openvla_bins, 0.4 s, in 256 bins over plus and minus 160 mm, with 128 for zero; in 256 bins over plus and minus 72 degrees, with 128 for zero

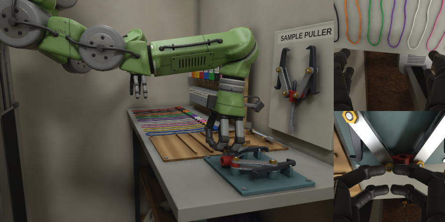R 131 99 630, -14 98 15, 19 18 -97, 8, tips 18 -12 130, 18 12 130, -18 9 128, -18 -9 128. L -136 -80 1206, 1 98 18, 31 17 -94, 126, tips 18 74 147, 18 -74 147, -18 -74 147, -18 74 147. Base. Camera 259, -1 -98 -18

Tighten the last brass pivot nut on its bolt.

132 126 139 128 216 144 0 128 131 127 128 124 127 128 124 127 128 132 127 128 128 128 128 128 128 255 128 128 128 128 128 128 128 128 128 128 128 128 128 128 128
